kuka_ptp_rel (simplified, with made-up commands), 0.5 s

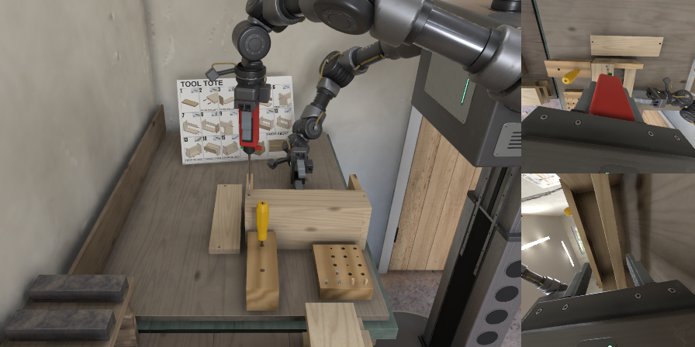R joints 46 50 -102 87 9 48 -46, 416 -165 96, 4 100 -9, 0 -9 -100, 62. L joints 114 -10 -117 68 -69 32 -25, 571 -27 337, 3 -2 -100, -23 -97 1, 42. Torso joints 839. Base. Camera 585 860 741, -4 -86 -51, -100 4 1

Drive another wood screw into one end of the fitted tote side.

R: PTP_REL {A1 -0.02, A2 0.14, A3 -0.07, A4 0.29, A5 0.04, A6 -0.15, A7 -0.18}
L: PTP_REL {A1 0.53, A2 0.35, A3 0.59, A4 0.90, A5 -0.34, A6 -0.13, A7 0.43}
L: GRIP(31.9)
